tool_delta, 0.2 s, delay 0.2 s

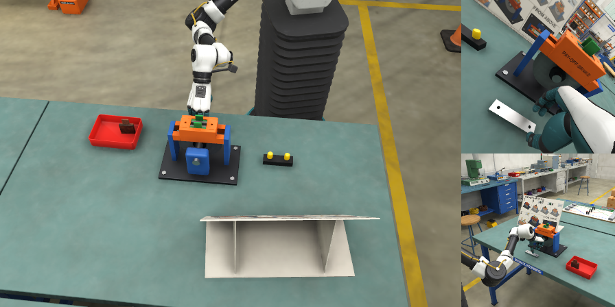R -83 1030 939, 0 100 0, -11 0 -99, 37, tips 15 21 125, 24 73 126, 7 73 125, -10 40 66, -21 39 59. Base. Camera 1946, 0 79 61, 100 0 0

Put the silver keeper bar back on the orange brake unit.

R501500511t500499500i500500500m500501500r500500500l500500499 B500500500
